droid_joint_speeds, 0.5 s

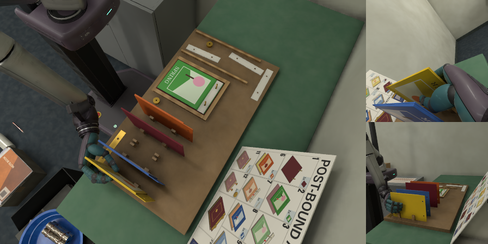R joints 61 61 18 113 -12 -72 70, 513 -360 105, 99 -1 -17, -1 -100 0, 15, tips 15 32 124, 21 62 126, 4 62 125, -12 63 122, -28 65 109. Torso joints 718. Base. Camera 741 -293 702, -21 27 -94, 84 53 -4

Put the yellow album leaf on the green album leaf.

[0.00, 0.00, 0.00, 0.00, 0.00, 0.00, 0.00, 0.95, 0.000, 0.011, 0.000, 0.000, -0.014, -0.002, 0.001, -0.009, 0.000, 0.000, -0.012, 0.000, 0.000, -0.012, 0.000, 0.000, 0.000, 0.000, 0.000]
